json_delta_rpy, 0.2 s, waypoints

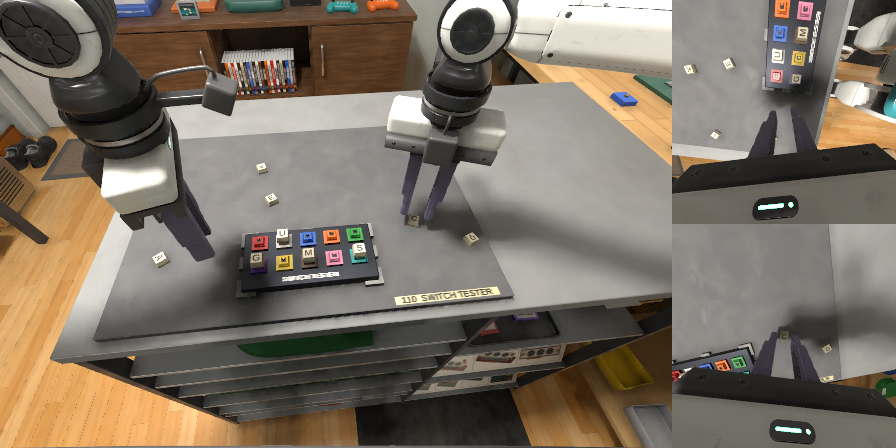R 462 -128 50, 0 0 -100, -27 -96 0, 26. L 374 177 85, 3 0 -100, -93 -36 -3, 26. Base. Head 0 52. Camera 145 0 412, 62 0 -79, 0 -100 0

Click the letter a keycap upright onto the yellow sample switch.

{"right": {"position": {"x": -0.2, "y": -0.2, "z": 0.0}, "rotation": {"roll": -0.1, "pitch": 0.0, "yaw": 0.0}}, "left": {"position": {"x": 5.2, "y": 46.9, "z": -2.0}, "rotation": {"roll": 0.1, "pitch": 1.0, "yaw": 11.0}}}
